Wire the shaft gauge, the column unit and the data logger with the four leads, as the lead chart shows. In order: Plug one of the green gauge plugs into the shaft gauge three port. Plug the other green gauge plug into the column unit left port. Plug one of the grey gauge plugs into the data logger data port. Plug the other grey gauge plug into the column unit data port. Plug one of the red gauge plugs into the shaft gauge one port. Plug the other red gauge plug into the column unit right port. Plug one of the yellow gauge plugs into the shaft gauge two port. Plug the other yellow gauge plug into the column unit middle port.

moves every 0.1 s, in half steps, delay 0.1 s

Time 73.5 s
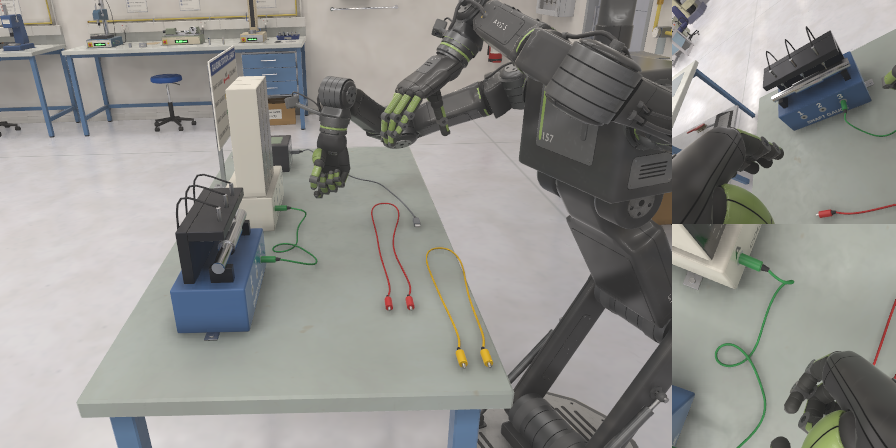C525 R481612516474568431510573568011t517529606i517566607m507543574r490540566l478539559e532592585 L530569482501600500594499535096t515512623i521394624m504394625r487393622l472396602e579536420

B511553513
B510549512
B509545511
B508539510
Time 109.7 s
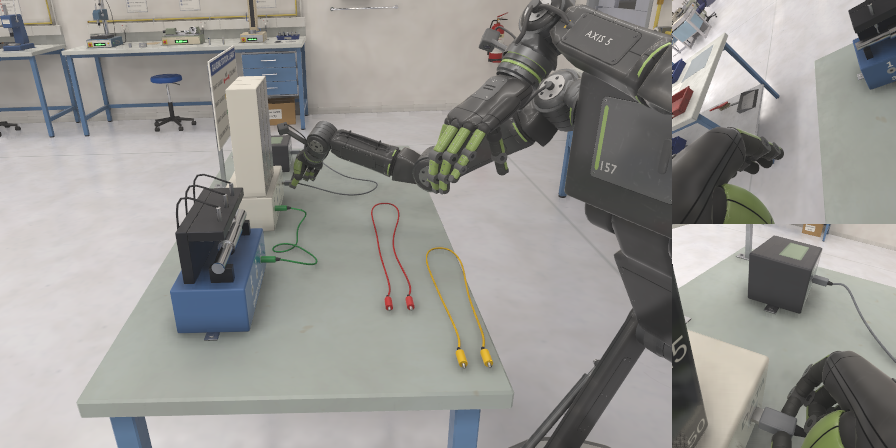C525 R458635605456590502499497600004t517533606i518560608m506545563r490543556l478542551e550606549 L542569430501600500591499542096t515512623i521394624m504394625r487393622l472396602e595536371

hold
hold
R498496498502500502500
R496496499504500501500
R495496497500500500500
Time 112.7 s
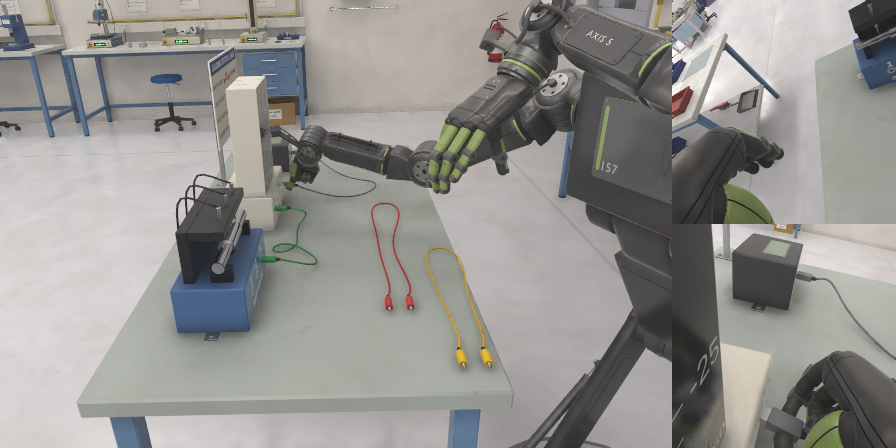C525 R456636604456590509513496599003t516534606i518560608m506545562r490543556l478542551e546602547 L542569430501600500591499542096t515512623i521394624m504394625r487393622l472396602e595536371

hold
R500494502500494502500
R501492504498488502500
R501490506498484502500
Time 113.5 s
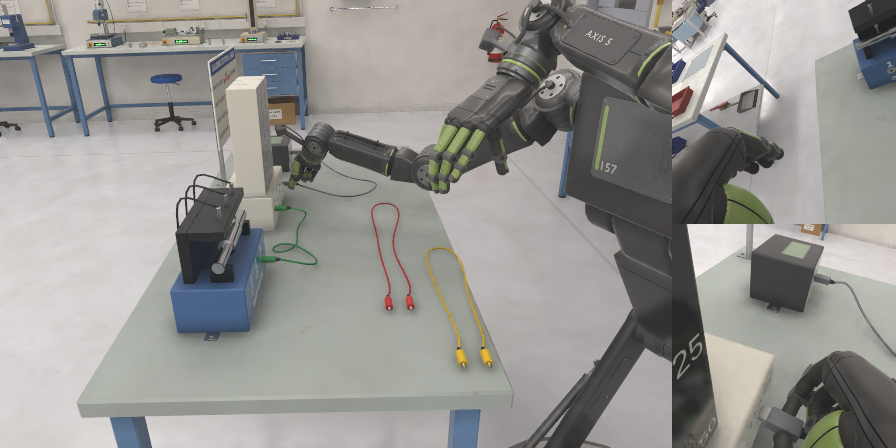C525 R457636604456590502500498600003t517534606i518560608m506545562r490543556l478542551e549605549 L542569430501600500591499542096t515512623i521394624m504394625r487393622l472396602e595536371

hold
R508494501500500502500t506527482i506475481
R516496499t506523485i505478484l500500499
R528500499t505519489i504481488
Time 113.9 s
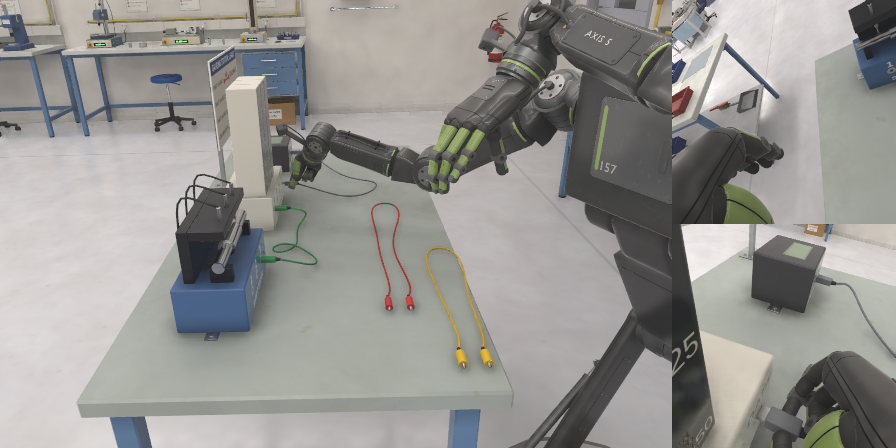C525 R458636605456590502499497600003t518534607i518560608m506545562r490543556l478542551e549606549 L541569430501600500591499542096t515512623i521394624m504394625r487393622l472396602e595536371

R536504500t503515492i503485491m500501499r500501499
R537514502498500500500t502510495i502489494m500501498r499501498l500501499
R533522503496498501500t501506498i501493496
R528526499t501506498
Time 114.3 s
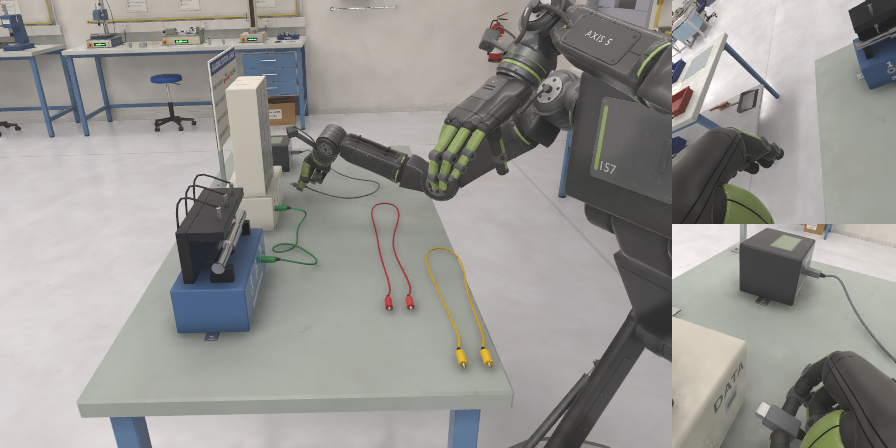C525 R464638605455589501498498600004t520534606i518559608m506546561r490544555l478543550e555612550 L542569430501600500591499542096t515512623i521394624m504394625r487393622l472396602e595536371

R522524498498500498500t500506498i501494497m500499501r500500501l500499501
R514520500
R510516500
R508510499t501506498m500500501
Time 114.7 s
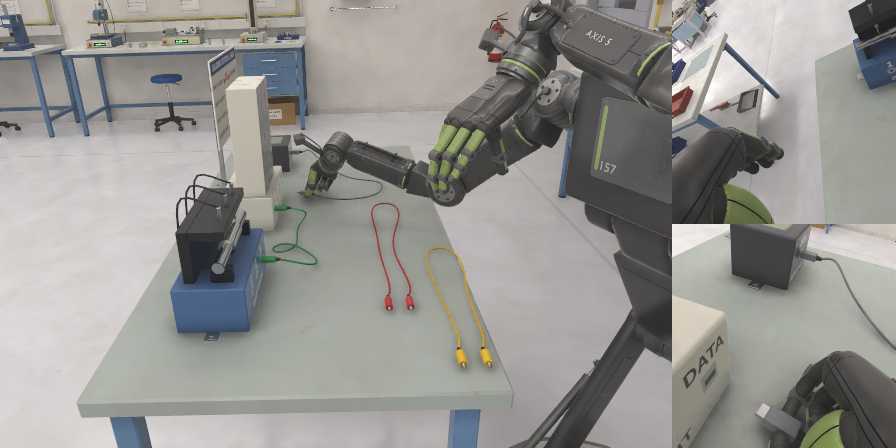C525 R468644605456590499498500600004t519533607i518559608m506545562r490544555l477542550e559616550 L542569430501600500591499542096t515512623i521394624m504394625r487393622l472396602e595536371

R506504499l501500500
hold
hold
hold
Rt500503499i500497499
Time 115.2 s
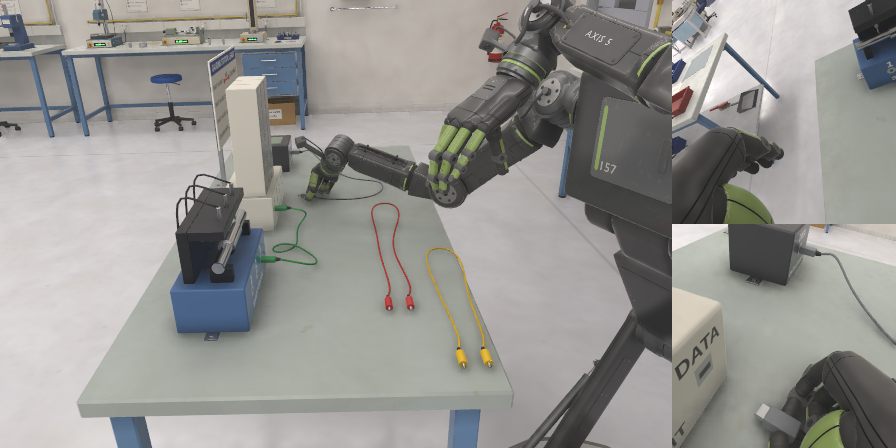C525 R468645605456590499498500600004t519533607i518559608m506545562r490544556l478542551e560617549 L542569430501600500591499542096t515512623i521394624m504394625r487393622l472396602e595536371

Rt500500499i500499500
Rt500498500i500502500
R502498500t500496500i499504500
Rt499494500i499508499m500499503r500499502l500499501
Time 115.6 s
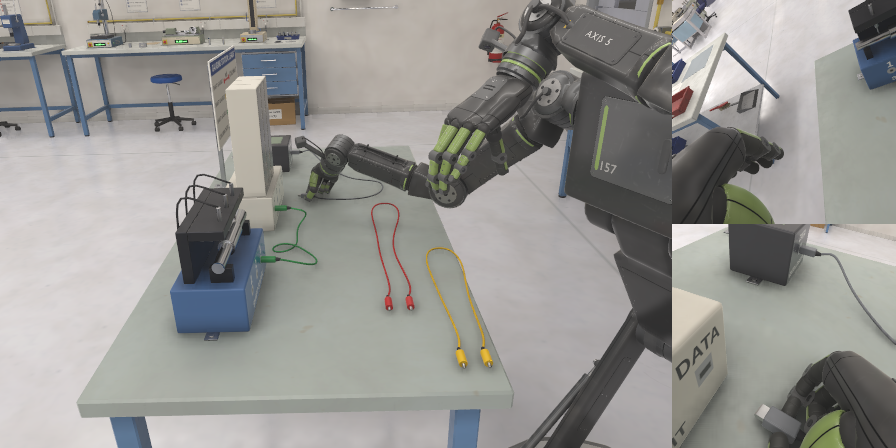C525 R468645605456590499498500600007t519531607i518561608m506545562r490544556l478542551e560617549 L542569430501600500591499542096t515512623i521394624m504394625r487393622l472396602e595536371

Rt499495500i499508500m500499506r500498505l501497503
Rt499499499i499506500m500500506r500499503l500499504
Ri499504500m500500506r500498505l501498504
R504496497500502500500m500500505r500500504l501499505
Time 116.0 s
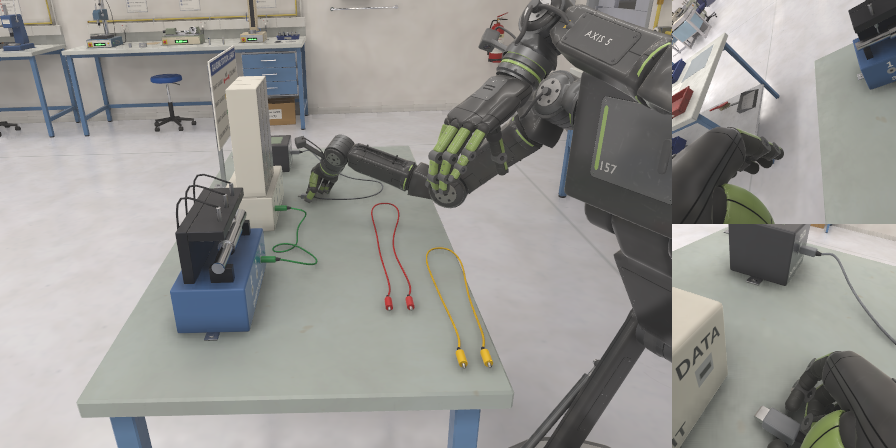C525 R468645605456590499498500600015t518526607i517568607m506544569r490542560l478540554e560617549 L542569430501600500591499542096t515512623i521394624m504394625r487393622l472396602e595536371

R506496497500506500500t499500500i500501501m500499504
R508496497500514500500i500499501m500500503r500500502l500501503
R510496496500520500500i500498500l500500502
R510498496500520500500i500498500m500500501r500499501
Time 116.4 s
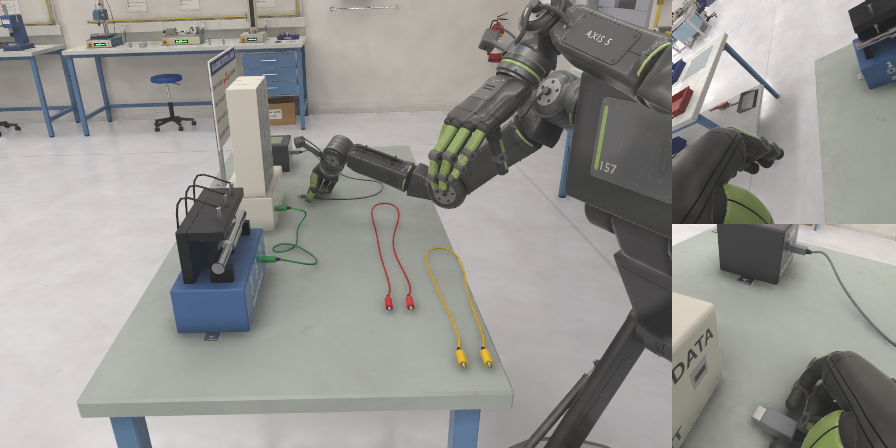C525 R469645605456590502505500600015t517526607i517569608m506544574r490542564l478539559e559617548 L542569430501600499591499542096t515512623i521394624m504394625r487393622l472396602e595536371

R508500499500512500500i500498500r500499501
R506500499i500498500r500499501
R506500499r500499501
Rr500500501
